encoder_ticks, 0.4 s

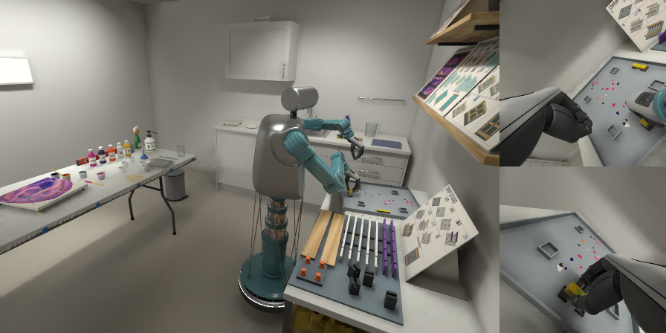R joints 49 -2 -71 90 3 -103 82, 451 53 42, 0 0 -100, 97 -24 0, 13, tips 15 33 124, 21 61 125, 4 61 125. L joints 82 50 -72 120 58 -77 51, 483 158 212, 0 0 -100, -95 32 0, 0, tips 14 -42 123, 21 -50 125, 4 -49 124. Torso joints 355. Base. Camera -107 -1458 738, -5 93 -36, 100 6 3
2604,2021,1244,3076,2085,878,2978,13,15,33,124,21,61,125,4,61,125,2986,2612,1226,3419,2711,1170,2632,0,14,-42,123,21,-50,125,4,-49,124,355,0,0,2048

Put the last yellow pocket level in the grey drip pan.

2623,2034,1220,3078,2120,893,2993,0,16,47,120,21,53,122,4,56,123,2985,2612,1226,3419,2711,1170,2632,0,16,-53,119,20,-41,121,4,-46,123,355,0,0,2048
